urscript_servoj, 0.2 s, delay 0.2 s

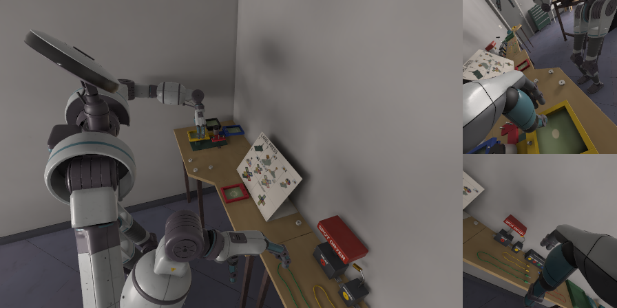R joints 1 44 55 141 50 -97 3, 396 -574 386, 27 -26 -93, 95 -11 30, 119, tips 21 -14 152, 30 130 154, 6 130 155. L joints 41 77 -41 96 114 -76 -85, 511 489 121, -1 2 -100, 4 100 2, 24, tips 21 -36 153, 34 -80 154, 9 -81 154. Torso joints 554. Base. Camera 200 -827 1019, 30 72 -62, 93 -36 3
servoj([0.0120, 0.7596, 0.9611, 2.4583, 0.8764, -1.6882, 0.0582]) # right
rq_move(0) # right
set_thumb([0.021, -0.014, 0.152]) # right
set_index([0.030, 0.130, 0.154]) # right
set_middle([0.006, 0.130, 0.155]) # right
servoj([0.7107, 1.3419, -0.7135, 1.6683, 1.9864, -1.3326, -1.4817]) # left
rq_move(203) # left
set_thumb([0.021, -0.036, 0.153]) # left
set_index([0.034, -0.080, 0.154]) # left
set_middle([0.009, -0.081, 0.154]) # left
set_torso([0.554])
set_base([0.000, 0.000, 0.0000])

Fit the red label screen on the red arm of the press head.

servoj([0.7261, 1.3503, -0.6967, 1.6747, 2.0066, -1.3616, -1.4647]) # left
set_thumb([0.021, -0.035, 0.153]) # left
